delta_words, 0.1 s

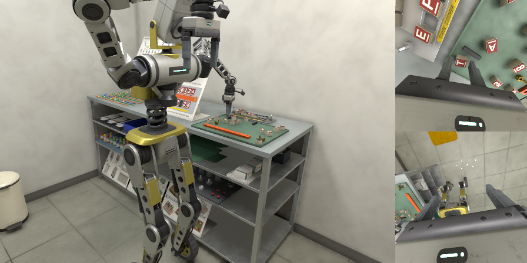R 11 59 750, 0 100 0, -64 0 -76, 110. L 215 434 1615, 0 100 0, -37 0 -93, 37. Base. Camera 1326, 1 34 94, 100 -2 0

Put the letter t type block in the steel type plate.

R right 0 L down 9 tipaway 0 B500500500
